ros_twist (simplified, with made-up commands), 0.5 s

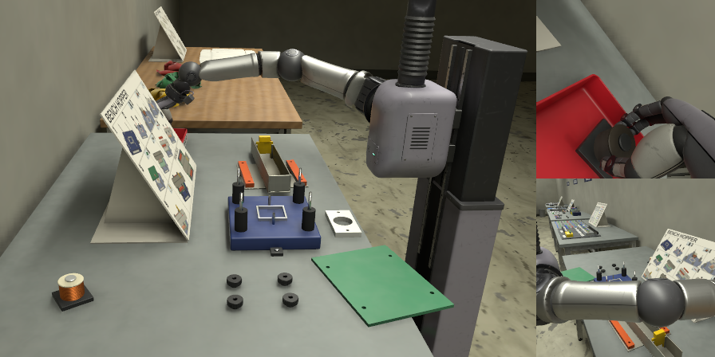R 664 -350 50, 1 -1 -100, 100 -1 1, 30, tips 12 17 104, 20 60 105, 4 60 105, -8 36 47. Base. Camera 524 1149 522, -12 -92 -38, -99 11 4

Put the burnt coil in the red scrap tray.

twist: {linear: {x: 0.001, y: 0.001, z: -0.024}, angular: {x: 0.00, y: 0.00, z: 0.00}}
gripper: {position: 0.015}
thumb: {thumb_x: 0.000, thumb_y: 0.000, thumb_z: 0.000}
index: {index_x: 0.000, index_y: 0.000, index_z: 0.000}
middle: {middle_x: 0.000, middle_y: 0.000, middle_z: 0.000}
ring: {ring_x: 0.000, ring_y: 0.000, ring_z: 0.000}
cmd_vel: {linear: {x: 0.000, y: 0.000}, angular: {z: 0.000}}
